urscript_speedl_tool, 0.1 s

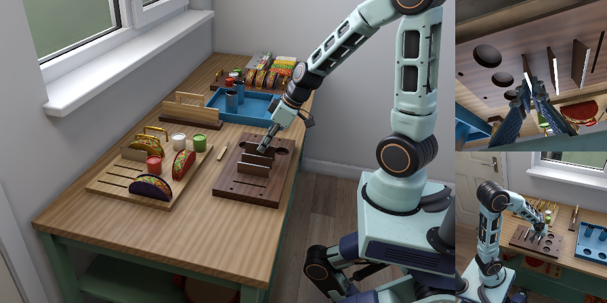R 128 631 1016, -38 92 12, -29 0 -96, 4. Base. Camera 707, 1 54 84, 100 -2 0

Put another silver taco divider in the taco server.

speedl(in_tool([0.008, 0.002, 0.020, 0.00, 0.00, 0.00]), a=5)
rq_move(255)
set_base([0.000, 0.000, 0.00])
